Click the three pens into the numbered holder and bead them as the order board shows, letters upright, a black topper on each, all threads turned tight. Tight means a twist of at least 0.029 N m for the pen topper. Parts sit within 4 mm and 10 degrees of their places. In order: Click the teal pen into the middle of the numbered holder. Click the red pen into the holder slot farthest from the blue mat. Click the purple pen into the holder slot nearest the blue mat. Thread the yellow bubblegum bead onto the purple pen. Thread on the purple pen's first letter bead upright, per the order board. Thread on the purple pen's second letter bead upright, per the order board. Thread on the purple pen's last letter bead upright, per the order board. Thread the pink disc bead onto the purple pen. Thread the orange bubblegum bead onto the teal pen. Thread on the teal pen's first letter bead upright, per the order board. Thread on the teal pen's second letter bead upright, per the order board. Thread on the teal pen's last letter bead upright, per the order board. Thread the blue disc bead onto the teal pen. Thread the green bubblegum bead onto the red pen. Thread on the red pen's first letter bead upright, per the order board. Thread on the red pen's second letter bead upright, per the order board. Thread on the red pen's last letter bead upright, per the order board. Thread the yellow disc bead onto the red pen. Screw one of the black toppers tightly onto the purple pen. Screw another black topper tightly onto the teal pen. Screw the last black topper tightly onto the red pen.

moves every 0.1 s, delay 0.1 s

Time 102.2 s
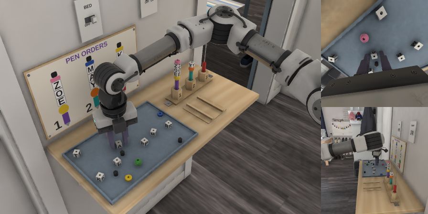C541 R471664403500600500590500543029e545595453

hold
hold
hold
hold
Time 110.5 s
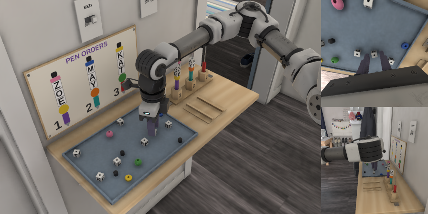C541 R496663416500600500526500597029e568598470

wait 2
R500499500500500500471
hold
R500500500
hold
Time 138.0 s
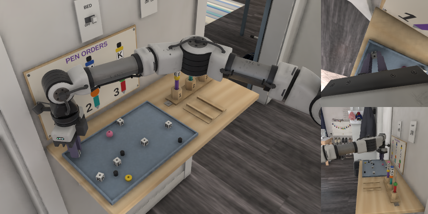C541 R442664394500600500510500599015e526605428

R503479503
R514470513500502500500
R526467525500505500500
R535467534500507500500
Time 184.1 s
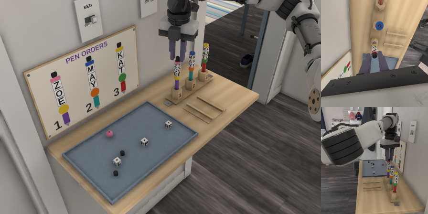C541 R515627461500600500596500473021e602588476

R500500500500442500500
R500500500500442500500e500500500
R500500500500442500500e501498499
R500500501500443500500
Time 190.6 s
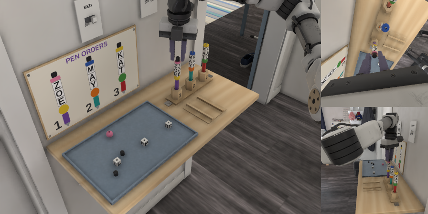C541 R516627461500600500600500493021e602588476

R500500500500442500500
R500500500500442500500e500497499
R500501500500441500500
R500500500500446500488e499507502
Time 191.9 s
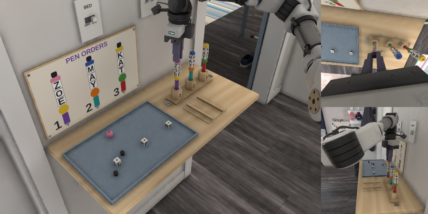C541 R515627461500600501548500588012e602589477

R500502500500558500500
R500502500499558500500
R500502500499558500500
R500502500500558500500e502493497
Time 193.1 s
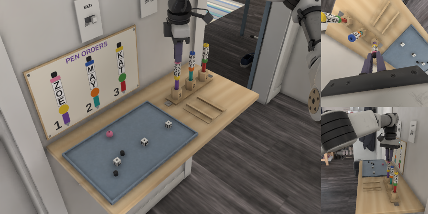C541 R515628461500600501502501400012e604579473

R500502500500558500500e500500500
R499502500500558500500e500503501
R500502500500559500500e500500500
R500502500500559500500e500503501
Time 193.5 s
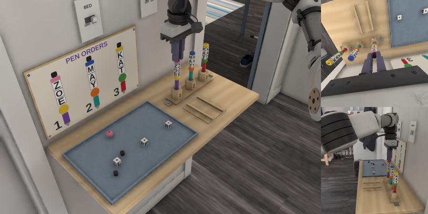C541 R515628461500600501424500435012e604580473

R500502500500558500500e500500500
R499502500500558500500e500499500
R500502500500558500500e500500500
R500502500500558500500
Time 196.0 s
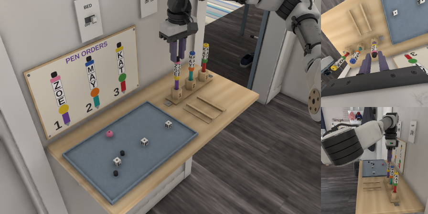C541 R515627461500600500428500431021e602588476

R500500500500442500500
R501500500500442500500e501499500
R500501500500442500500e501499500
R500500500500442500500e501500500
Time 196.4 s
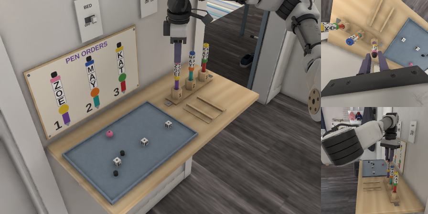C541 R515627461500600500518500402021e602588476

R500500499500441500500e501499500
R500500500500442500500
R500500500500442500500e501499500
R500500500500442500500e500498499
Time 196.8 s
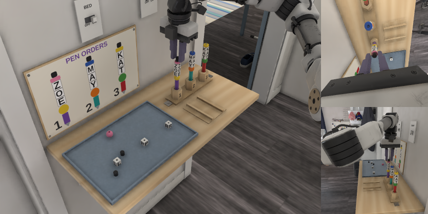C541 R515627461500600501582500442021e602589476

R501500500500442500500e501498499
R500500500499442500500e501500500
R500500501500442500500
R500500500500442500500e500499500
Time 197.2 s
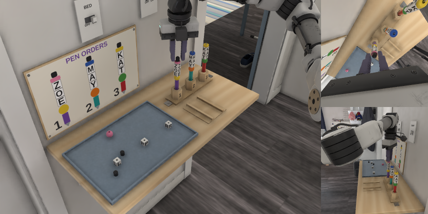C541 R516627461500600500597500526021e602588476

R500501500500442500500e500497499
R500500500500442500500
R500500500500455500488e498504501
R500500500500478500500
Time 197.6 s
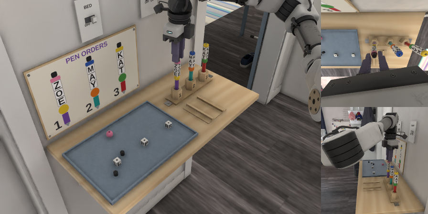C541 R515627461500600500544500590021e602590477

hold
R500500500
hold
R500500500500500500497
R500501500500513500497
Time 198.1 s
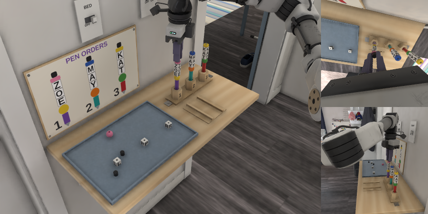C541 R516627461500600500534500594012e602589477

R500502500500537500497
R500502500500553500497
R500502500500557500497
R500502500500558500500e504480493
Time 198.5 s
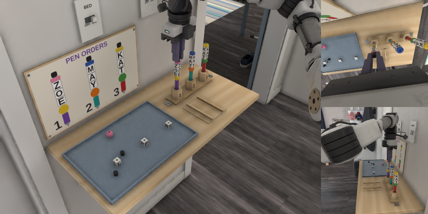C541 R515627461500600501573500569012e603585476

R500503500500559500500
R500503500499559500490e501495498
R500502500499558500500e501500500
R500502500500558500500e499503501
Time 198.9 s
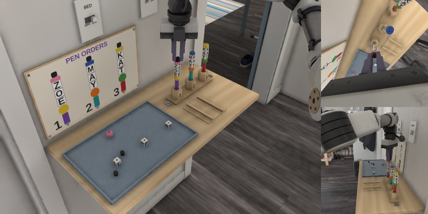C541 R516627461500600501599500488012e604579473

R500502500500559500500e500500500
R500502500500559500500e499503501
R500502500500558500500e500500500
R499502500500558500500e499503501
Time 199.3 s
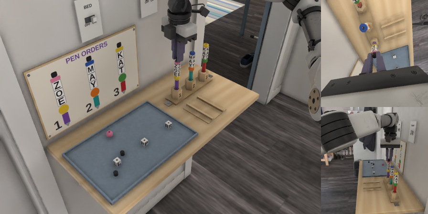C541 R516627461500600501554501416012e604579473

R500503500500558500500
R500502500500558500500e500500500
R500503500500559500500e500502501
R499503500500559500500e499505502
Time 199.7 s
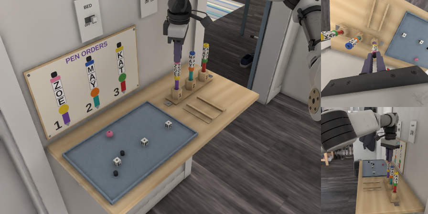C541 R516627461500600501470501405012e604579473

R500503500500558500500e500500500
R500503500500558500500e500503501
R500503500500559500500e500500500
R499503500500559500500e499503501
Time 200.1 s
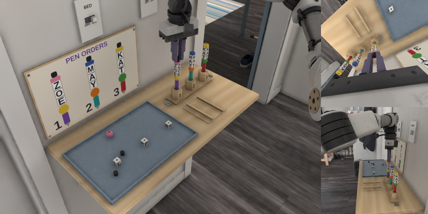C541 R515627461500600501407500462012e604579473

R500503500500559500500e500500500
R500503500499559500500e500500500
R500503500499559500500e500500500
R500503500500546500500
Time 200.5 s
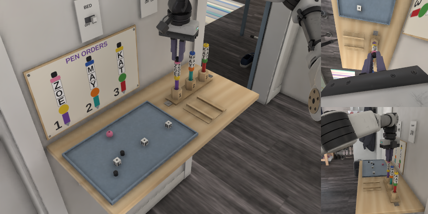C541 R515627461500600501412499547012e604579473

R500503500500522500500
hold
hold
R500502500500501499517
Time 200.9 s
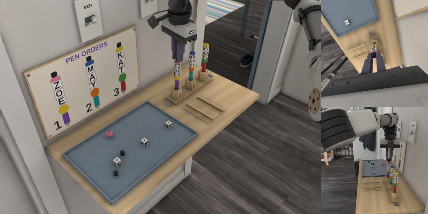C541 R515627461499600501438499579012e605577473

hold
hold
hold
hold
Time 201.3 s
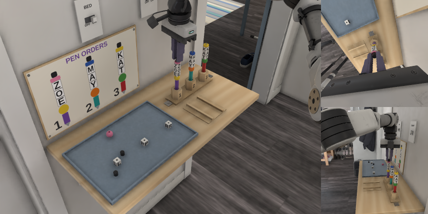C541 R515627461500600501439499579012e604577472

hold
R500500500
hold
hold
R499491499500498500500
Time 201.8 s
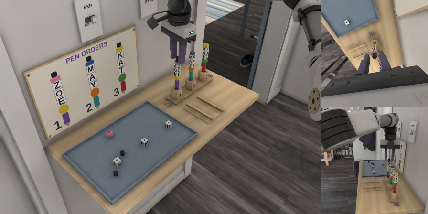C541 R515628461500600501439500579029e604577472

R498483497500495500500
R495486491500487500500
R490495484500477500500e486506502
R484505476500465500500e479514505
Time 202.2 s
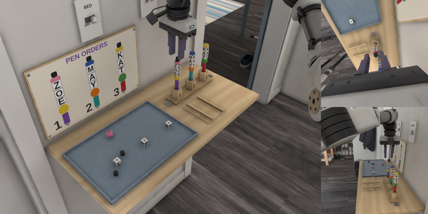C541 R514623458500600501428499569029e603576472

R481513470499457500500e472517504
R479517466500452500500e469520503
R478519464500449500500
R478519463500447500500
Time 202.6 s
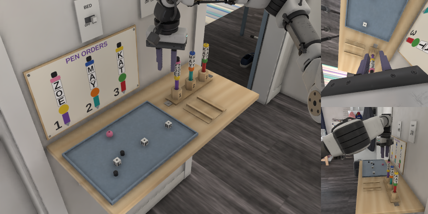C541 R505629444500600501400500510029e591583473

R478519464500447500500
R477519464500448501500
R477519464499448501500
R478519464500448500500
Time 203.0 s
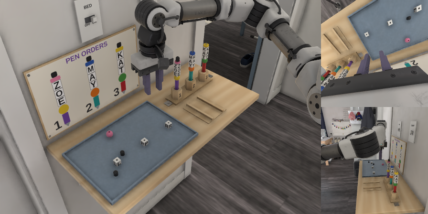C541 R495637428500600501424500435029e575591471

R478519464500447500500
R477519463500447500500
R477518463500448500500
R478518465500449501500
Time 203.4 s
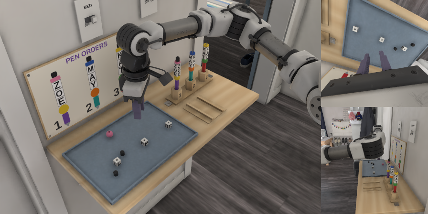C541 R485645412500600501493501400029e560598465

R480518467499451501500e471517481
R483515471499458500500e474515481
R485512476500466500500
R490508484500476501500
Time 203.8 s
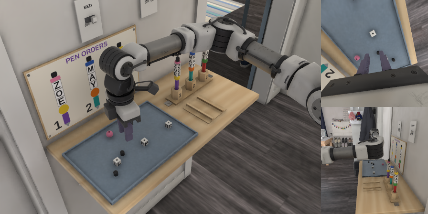C541 R477653399500600500558500418029e547604456

R494505490500485501500
hold
R499500499
R500500500499500500500
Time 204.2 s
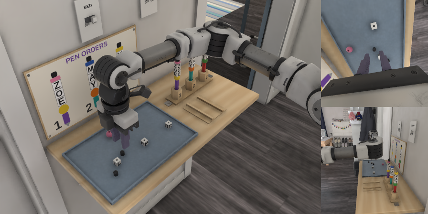C541 R475654395500600501572501431029e543606453

hold
R500500500500500500500
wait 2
R500506500
R500514500
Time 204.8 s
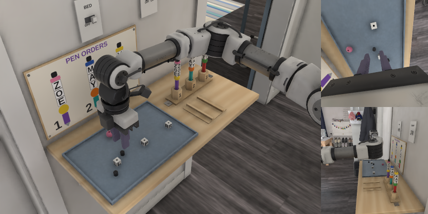C541 R475654395500600500572500431029e543606453

R500520500
R500522500
R500518500
R500512501
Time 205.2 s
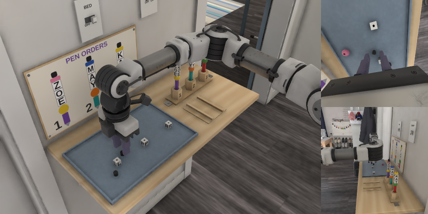C541 R475662395500600500572500431029e543609453

R500507500
hold
R500500500
R500499500500500500480
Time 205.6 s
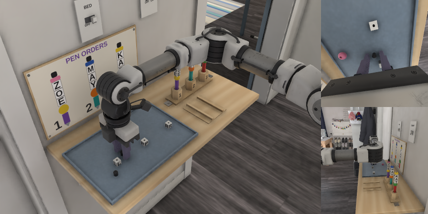C541 R475666395500600500572500431029e543611453

hold
R500500500
hold
hold
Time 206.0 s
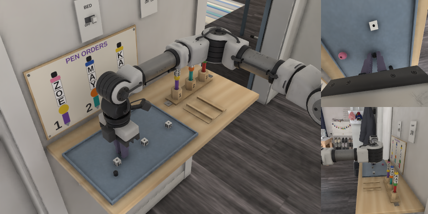C541 R475665395500600500572500431012e543611453

hold
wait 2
R501490501
R502480503500498500500
R510474512500491500500
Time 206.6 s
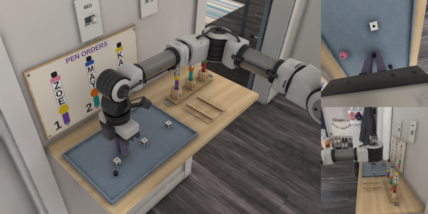C541 R475663395500600500573500431012e543610453

R519473522500484500500
R528473533500476500500
R534474541500470499500
R537475544500468499500e546486528
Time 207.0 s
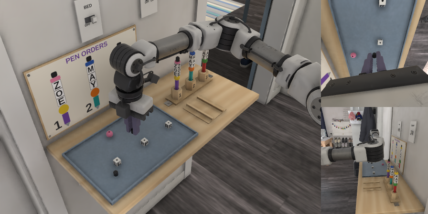C541 R484651406499600500589501455012e552605461

R538475544500467499500e550481525
R538475544500467499500e553477521
R538475545500467499500e554480517
R538475545500467499500e555478512
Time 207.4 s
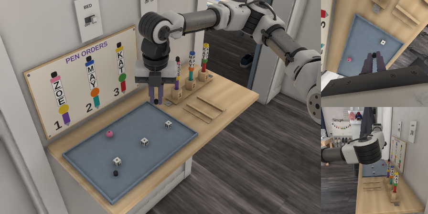C541 R501640426499600500600501503012e573597472

R538475545500467500500e554484509
R537475546500467500500e553485505
R536477547500467499500e550485501
R531481550501466499500e545485497
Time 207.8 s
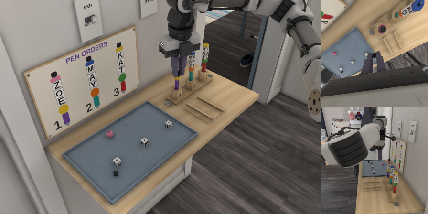C541 R517629446499600500586501551012e597590476

R525485552500467499500e536495498
R518490549500471499500e525494497
R511495542500476500500e517494497
R506497530501483500500
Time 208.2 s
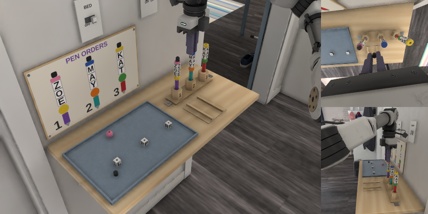C541 R527623467500600500555500584012e613586476

R503499519501489500500
R501500510
hold
hold
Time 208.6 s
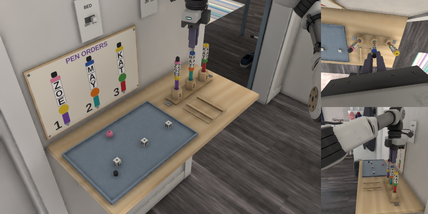C541 R529623475500600500543500591012e616587476

R500500499500499500500
hold
R500500500500500500500
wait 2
R500506499500501500500
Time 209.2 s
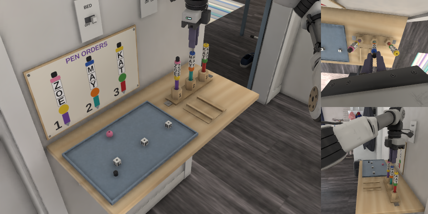C541 R529623475500600500542500591012e616587476

R500511499500502500500
R500512500500502500500
R500510500500505500500
R500506500500525500500
